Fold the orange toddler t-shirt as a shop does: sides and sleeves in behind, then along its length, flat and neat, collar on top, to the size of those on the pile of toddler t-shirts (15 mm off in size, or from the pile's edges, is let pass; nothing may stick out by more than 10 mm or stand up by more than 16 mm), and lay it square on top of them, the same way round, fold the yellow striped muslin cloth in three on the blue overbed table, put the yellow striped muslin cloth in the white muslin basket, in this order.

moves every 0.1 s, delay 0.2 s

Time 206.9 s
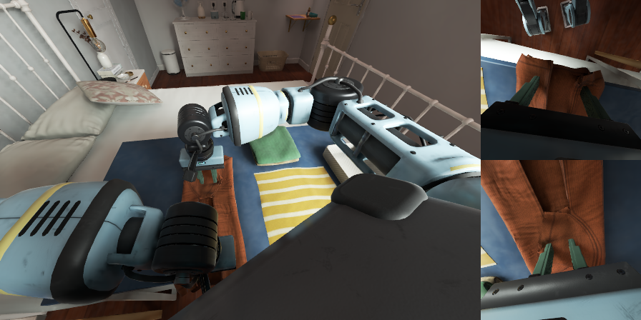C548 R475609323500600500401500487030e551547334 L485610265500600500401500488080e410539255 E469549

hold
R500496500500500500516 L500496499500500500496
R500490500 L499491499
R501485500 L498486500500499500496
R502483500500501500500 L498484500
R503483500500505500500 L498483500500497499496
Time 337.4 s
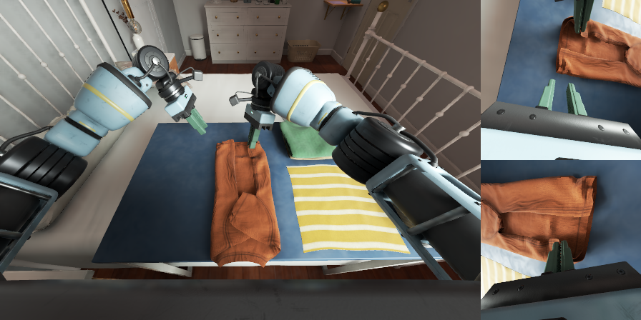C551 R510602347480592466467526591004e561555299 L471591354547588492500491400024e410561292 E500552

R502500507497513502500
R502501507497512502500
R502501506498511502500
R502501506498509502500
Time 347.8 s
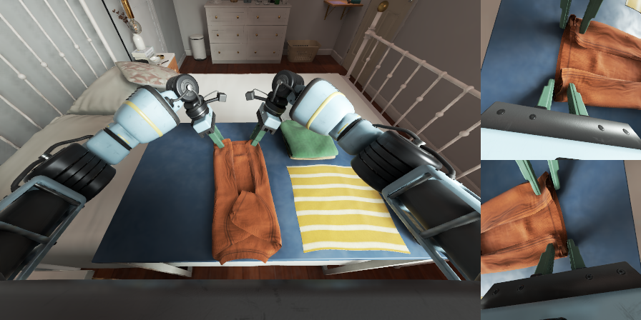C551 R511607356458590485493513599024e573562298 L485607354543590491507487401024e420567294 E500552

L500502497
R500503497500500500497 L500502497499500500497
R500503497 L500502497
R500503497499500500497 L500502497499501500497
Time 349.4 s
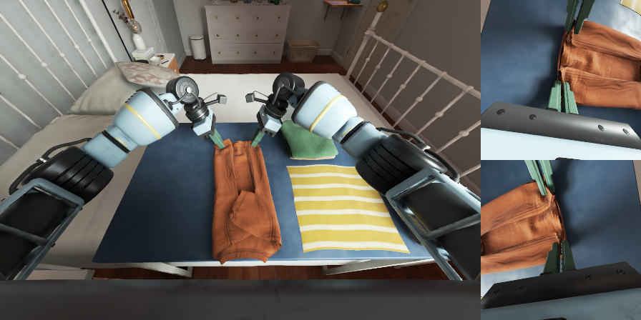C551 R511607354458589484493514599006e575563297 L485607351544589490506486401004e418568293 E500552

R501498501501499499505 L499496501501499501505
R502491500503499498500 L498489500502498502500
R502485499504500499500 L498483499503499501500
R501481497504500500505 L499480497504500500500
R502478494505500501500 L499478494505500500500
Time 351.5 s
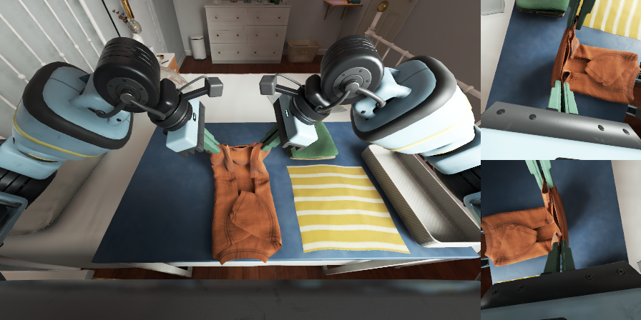C551 R515575318457589518493478597005e607557287 L487575316540588523507523403004e398560287 E500552

hold
L500500500
hold
hold
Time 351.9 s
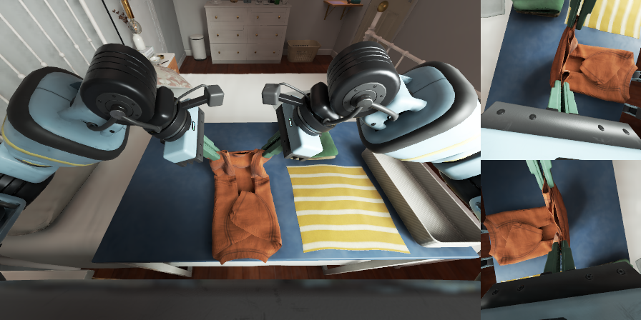C551 R515575314457588519494476597005e607557287 L488574312540588525507524403004e398561287 E500552

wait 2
L500500501
R500499501 B499500500
R500499503 L500500502 B498500500
R500500504 L500500503 B497500500
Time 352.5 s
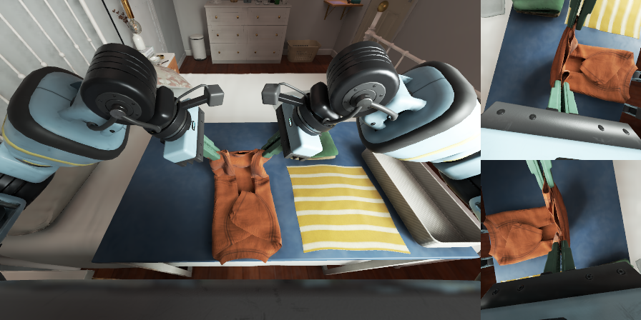C551 R515575314457588519494476597005e607557287 L488574313540588525507524403004e398561287 E500552

R500500504 L499500505 B495500500
R499500506 L499500507 B494499500
R499500507 L499499507 B493499500
R500500509 L500499508 B491499499
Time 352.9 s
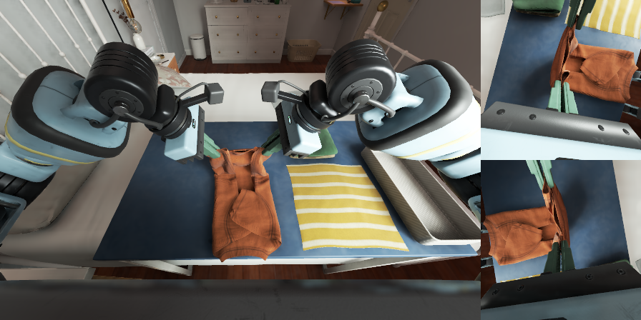C551 R515574317457588519494476597005e607557287 L487575315540588525507524403004e398561287 E500552

R500500510 L499500509 B490500499
R499499510 L499500510 B489500500
R498500511 L499500512 B489499500
R498500512 L499500513 B488499500
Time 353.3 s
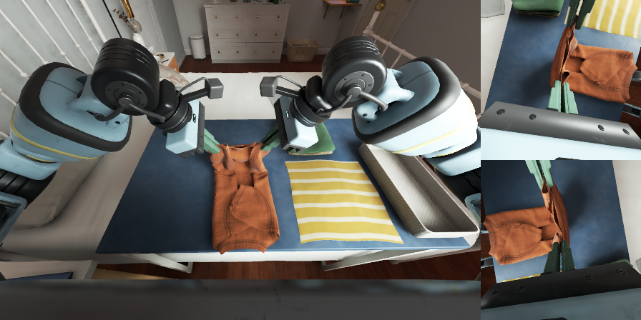C551 R515574321457588519494476597005e605557288 L487574319540588525507524403004e398560287 E500552

R499500514 L499500513 B487499499
R499500514 L498500513 B486499499
R499500514 L498499514 B485499500
R499500515 L499499516 B484499500
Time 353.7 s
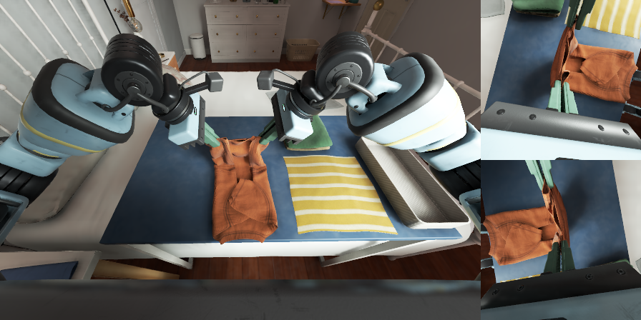C551 R514574327457588519494476597005e603557289 L486575324540588525507524403004e399560288 E500552

R498500516 L499500516 B484499499
R499500516 L498500516 B484499499
R499500517 L498500516 B483499500
R498500517 L499500516 B483499500
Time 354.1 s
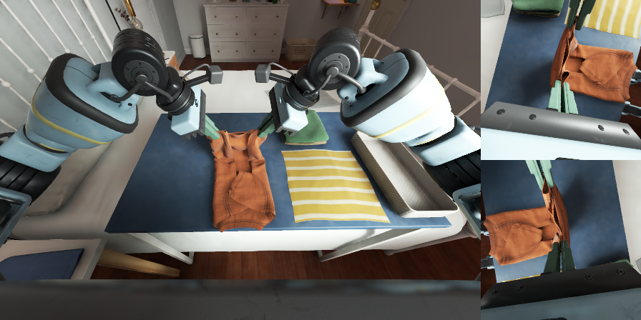C551 R513575334457588519494476597005e600556291 L486574332540588525507524403004e401559289 E500552

R498500516 L499500516 B483499499
R499500516 L498500517 B484499499
R499500517 L498500517 B484499500
R498500517 L498500517 B484499500
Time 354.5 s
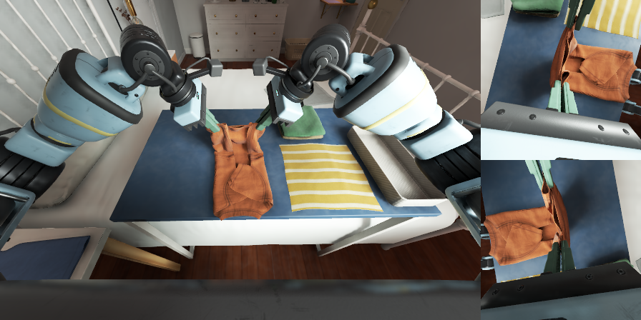C551 R513575341457588519494476597005e597555293 L485574339540588525507524403004e403558290 E500552

R498500516500499500500 L499500516 B484499499
R499499515 L499499515 B484499499
R499500515 L498500515 B484499500
R498500514 L498500514 B485499500
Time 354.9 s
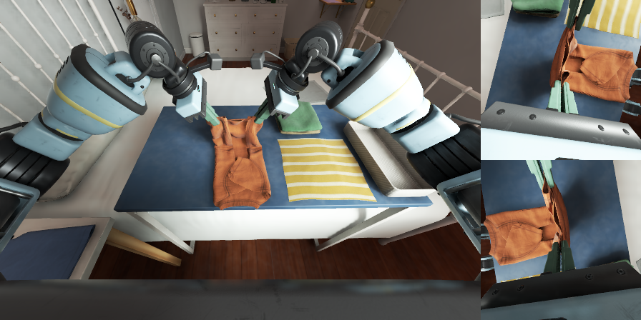C551 R512575348457588519493476597005e593554295 L484574346540588525507524403004e405557291 E500552

R498500513 L499500513 B487499500
R499500513 L499500513 B488499499
R499501513 L499500512 B488499499
R499500511 L499500510 B489499500
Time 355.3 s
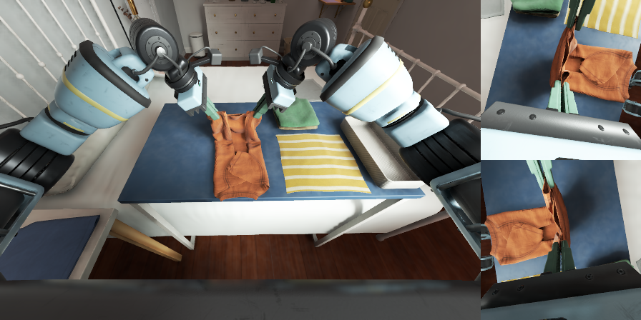C551 R511575354457588519493476597005e589553296 L484574352540588525507524403004e407556293 E500552

R499499509 L499500509 B490499500
R499500509 L499500509500499499500 B491499500
R500501508 L499500508 B492500500
R500500506 L499500507 B493500500
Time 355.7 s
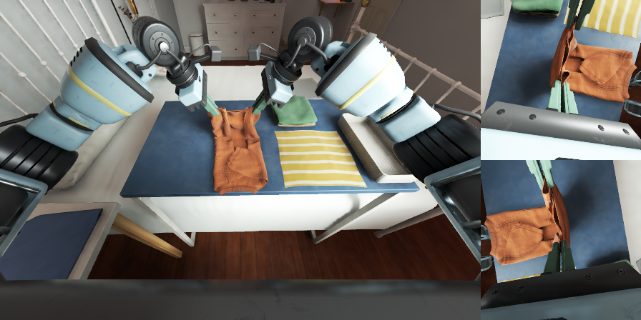C551 R511574359457588519493476597005e586552297 L483574356540588525507524403004e409555293 E500552

R499500505 L499500505 B495500499
R499500504 L500500504 B496499499
R500501503
L500500501
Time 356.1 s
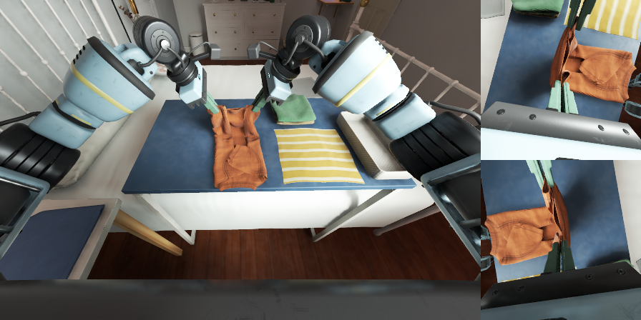C551 R511574361457588519493476597005e585551298 L483574359540588525508524403004e410555294 E500552

hold
hold
hold
hold
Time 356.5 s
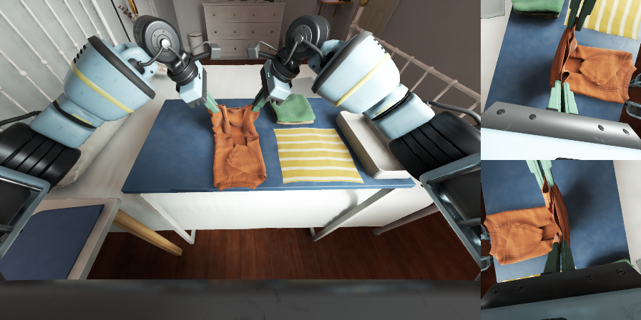C551 R511575361457588519493476597005e584551298 L483574359540588525508524403004e410555294 E500552

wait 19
R500500495502500500500 L500500494502500500500
R501500489503500501500 L501501488503501500500
R501500483504500501500 L501502484504501500500
R502501481505500501500 L501502482505500500500
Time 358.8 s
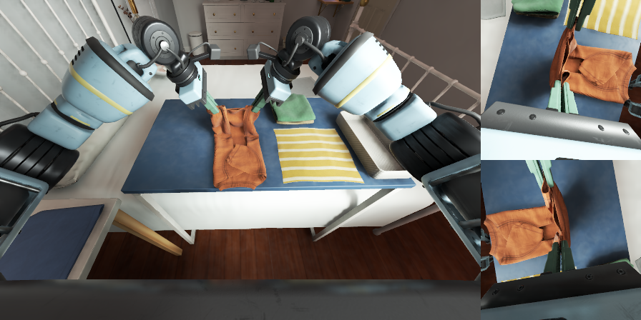C551 R511575359457588521493473596005e587552297 L483574356540587527507527404004e408556293 E500552

R502503479506500500500 L502503479506500500500
R502505477507500500500 L502505476507500501500
R502506475508500501500 L502507475507500501500
R503509473507500501500 L502509474507500501500
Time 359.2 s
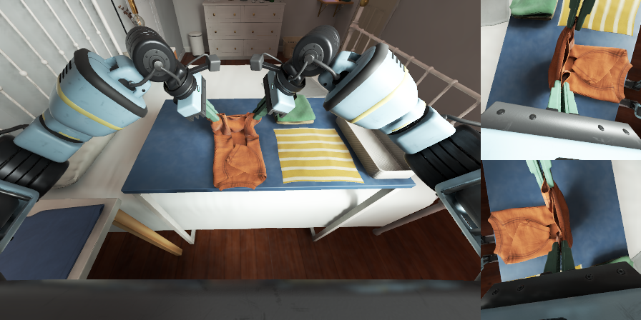C551 R511576349456585529493465593005e596556293 L484576347540585535507535407004e402559289 E500552

R502511473507500500500 L502511474508501501500
R502513474508500500500 L502513474508501501500
R502515475507500500500 L502516475507500500500
R502517477507500500500 L502518477507500500500
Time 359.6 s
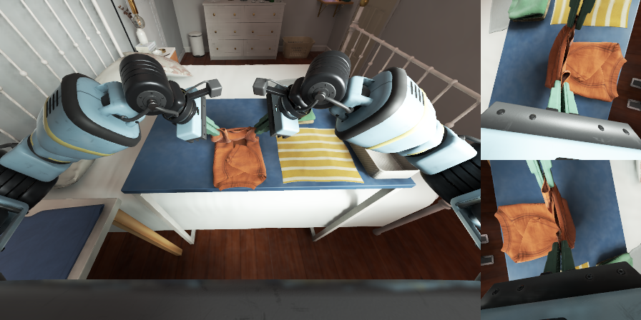C551 R513580338455580539494454588005e604561288 L485580335539580545506546411004e396564285 E500552

R502519479506500501500 L502519480506500501500
R502520482505500501500 L502520482505500501500
R502520485504500500500 L501520485504500500500
R501520487504500500500 L500520487504500500500
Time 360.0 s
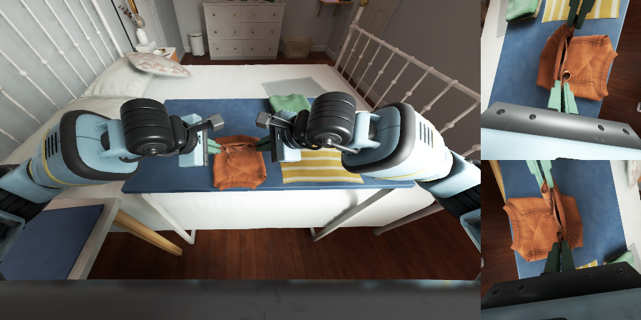C551 R514588328454576546494446584005e610568282 L486588326539576552505554416004e393570280 E500552

R501520490503501500500 L500520491
R500519493502501500500 L501519493502500501500
R500517496 L501517496
R501515498501500500500 L500515497501500500500
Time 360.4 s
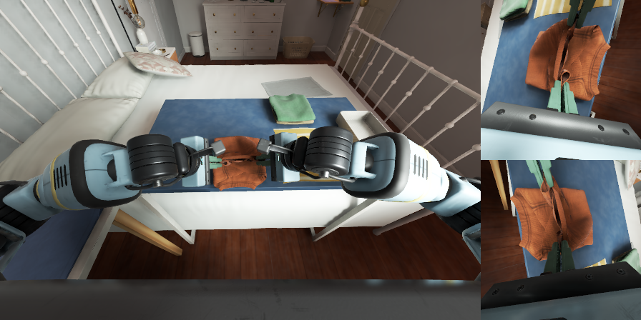C551 R514597323454574550495442581005e612573278 L486597322539574555505558419004e391576276 E500552

R501513499 L500513498
R500510499 L500510499
R500506500 L500506500
R500502500
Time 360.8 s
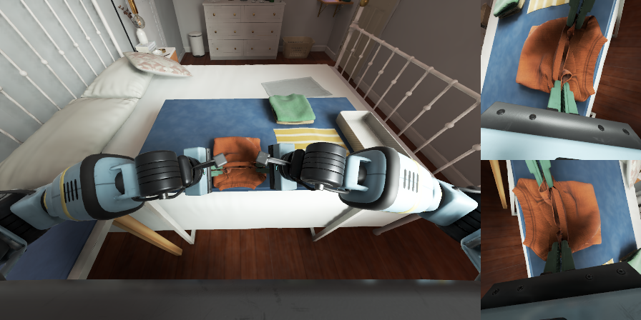C551 R514602323454573550495441581005e612576276 L486602321539573556505559419004e391579274 E500552

hold
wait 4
R500501500 L500501500
R500502500499500500500 L500502500499500500500
R500502500498500500500 L500502500498500500500
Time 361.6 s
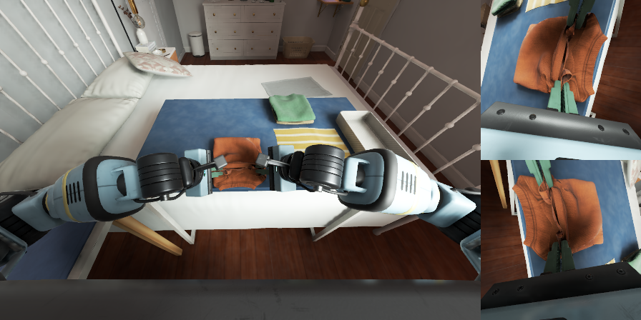C551 R514603323454573550495442581005e612576276 L486603321539574556505558419004e391579274 E500552

R500502500498500500500 L500502500498500500500
R500502500498500499500 L500502500498500500500
R500502500498500499500 L500503500498500500500
R500502500497500500500 L500503500497500500500
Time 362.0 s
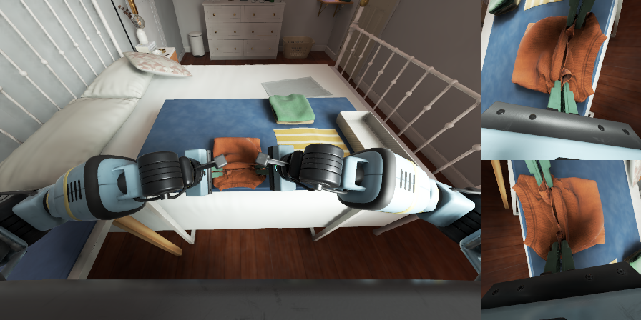C551 R514604323455575548495444582005e612576276 L486604321539575554505556418004e391579274 E500552

R500503500 L500503500
R500503500498500500500 L500502501498500500500
R500503500498500500500 L500503500497500500500
R500502500498500500500 L500503500
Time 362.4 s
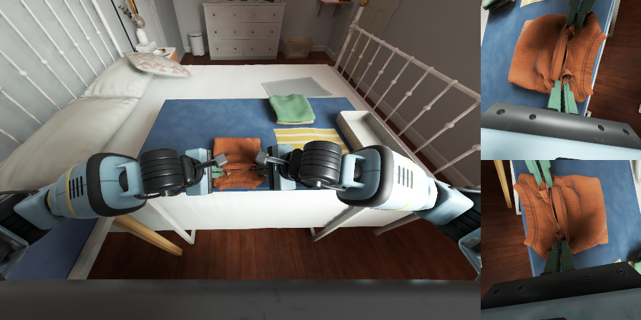C551 R514605323455577546495446584005e612576276 L486605321539577551505554416004e391579274 E500552

R500500500500500500500 L500500500500500500500
R500500500500500500500
hold
hold
